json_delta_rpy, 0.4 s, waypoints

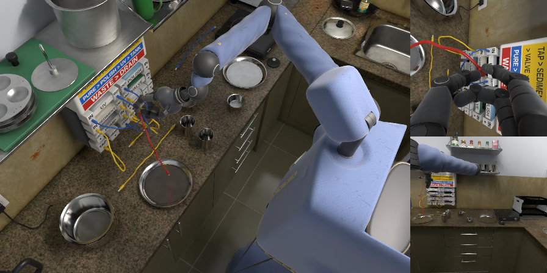R 763 -9 420, 73 36 -58, 62 0 79, 0, tips 0 -6 169, 15 15 176, -15 -25 119. Base. Camera 107 567 1502, 30 -47 -83, -84 -54 0

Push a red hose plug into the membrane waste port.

{"arm": {"position": {"x": -0.7, "y": -0.9, "z": -0.7}, "rotation": {"roll": 0.1, "pitch": 0.0, "yaw": 0.0}, "thumb": {"thumb_x": 0.0, "thumb_y": 13.9, "thumb_z": -9.5}, "index": {"index_x": 0.0, "index_y": -21.9, "index_z": -9.4}, "middle": {"middle_x": 0.0, "middle_y": 0.3, "middle_z": 0.0}}}
